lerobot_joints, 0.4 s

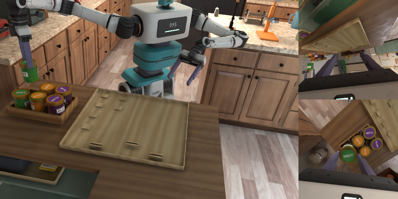R joints 65 132 -62 73 104 -103 38, 38 -730 1117, 1 0 -100, 100 -3 1, 71. L joints 76 31 -86 128 43 -41 41, 385 -132 1046, 30 -83 -47, 94 34 0, 95. Torso joints 388. Base. Camera 1176 -938 1636, -66 52 -54, 58 81 8
{"right_j1.pos": 65.3, "right_j2.pos": 131.8, "right_j3.pos": -61.6, "right_j4.pos": 72.6, "right_j5.pos": 103.6, "right_j6.pos": -103.2, "right_j7.pos": 38.2, "right_grip.pos": 55, "left_j1.pos": 75.7, "left_j2.pos": 30.8, "left_j3.pos": -86.0, "left_j4.pos": 127.5, "left_j5.pos": 42.5, "left_j6.pos": -40.9, "left_j7.pos": 41.2, "left_grip.pos": 74, "t1.pos": 388.3, "forward.pos": 0.0, "left.pos": 0.0, "turn_left.pos": 0.0}

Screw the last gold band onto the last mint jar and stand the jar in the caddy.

{"right_j1.pos": 68.5, "right_j2.pos": 132.6, "right_j3.pos": -68.7, "right_j4.pos": 75.6, "right_j5.pos": 102.8, "right_j6.pos": -97.8, "right_j7.pos": 38.2, "right_grip.pos": 47, "left_j1.pos": 75.8, "left_j2.pos": 30.9, "left_j3.pos": -85.9, "left_j4.pos": 127.6, "left_j5.pos": 42.6, "left_j6.pos": -40.9, "left_j7.pos": 41.2, "left_grip.pos": 74, "t1.pos": 387.8, "forward.pos": 0.1, "left.pos": 0.0, "turn_left.pos": 0.0}
